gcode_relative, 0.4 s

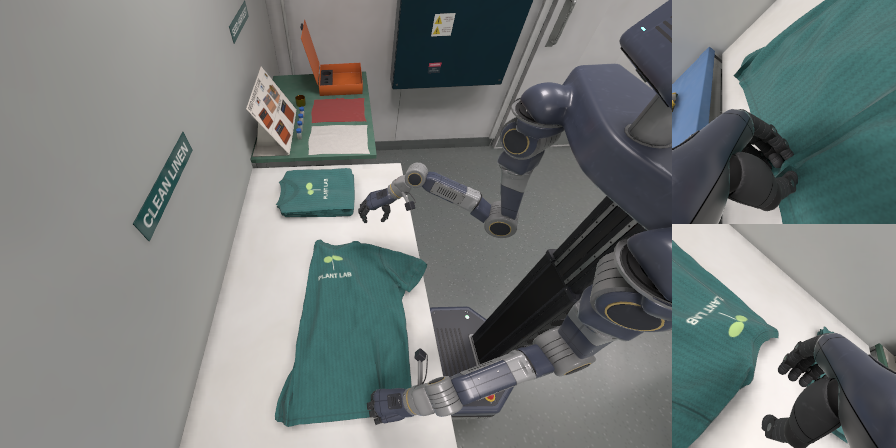R 436 -293 152, 7 0 -100, 100 -1 7, 49, tips 15 15 124, 21 79 125, 4 79 125, -13 79 122, -27 81 110. L 449 284 16, 3 0 -100, -100 0 -3, 11, tips 15 -37 123, 21 -63 125, 4 -64 125, -13 -64 122, -28 -66 109. Base. Camera 539 427 1030, 4 -62 -78, -100 0 -5

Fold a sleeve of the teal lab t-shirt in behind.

T1 G91 G1 X0.0 Y0.0 Z0.0 A0.0 B0.0 C0.0 S49.6
T2 G91 G1 X0.0 Y0.0 Z0.0 A0.0 B0.0 C0.0 S0.0
T2 M100 (thumb) 1.4 -16.3 -5.1
T2 M100 (index) -1.0 7.6 -2.8
T2 M100 (middle) 0.0 4.1 -1.4
T2 M100 (ring) 0.0 1.6 0.0
T2 M100 (little) -0.1 2.6 0.0
